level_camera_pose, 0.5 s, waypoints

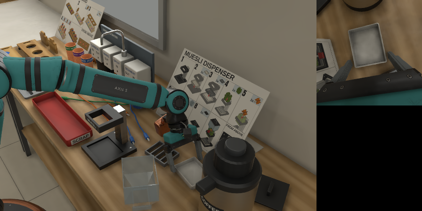R 95 812 813, 21 91 -35, -86 0 -52, 104. Base. Camera 835, 0 57 82, 100 0 0
R524703453521591465414500448104 B500500500

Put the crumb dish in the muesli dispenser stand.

R524702453521591465414500448079
